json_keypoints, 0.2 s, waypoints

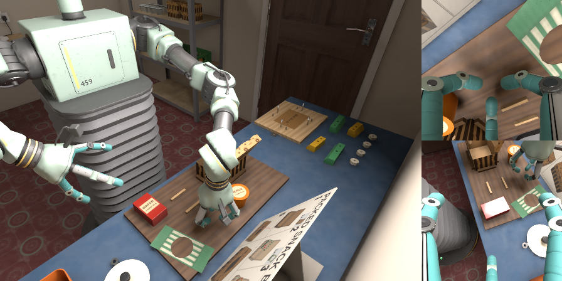R 395 -150 201, 18 68 -71, 74 -57 -35, 142, tips 0 -82 147, 71 41 147, -71 41 147. L 586 53 40, -7 0 -100, 5 -100 0, 30, tips 0 23 133, 20 -11 133, -20 -12 133. Base. Camera 922 -250 657, -60 53 -60, 67 75 -1
{"right": {"points": [373.5, -231.8, 286.0, 335.2, -104.0, 229.7, 455.7, -196.0, 172.3], "thumb": [0.0, -81.8, 146.7], "index": [70.7, 40.8, 146.7], "middle": [-70.7, 40.8, 146.7]}, "left": {"points": [593.9, 53.8, 159.8, 587.0, 28.5, 40.1, 584.6, 78.2, 40.1], "thumb": [0.0, 23.0, 133.1], "index": [19.6, -11.5, 132.8], "middle": [-19.8, -11.6, 132.8]}, "base": [0.0, 0.0, 0.000]}

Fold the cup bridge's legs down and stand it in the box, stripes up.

{"right": {"points": [373.5, -231.8, 286.1, 335.2, -104.0, 229.8, 455.8, -195.9, 172.4]}, "left": {"points": [592.1, 42.3, 163.4, 587.0, 17.8, 43.4, 583.0, 67.4, 43.8], "thumb": [0.0, 22.8, 133.0], "index": [19.9, -11.3, 132.4], "middle": [-19.3, -11.5, 132.4]}, "base": [-0.1, 0.0, 0.000]}
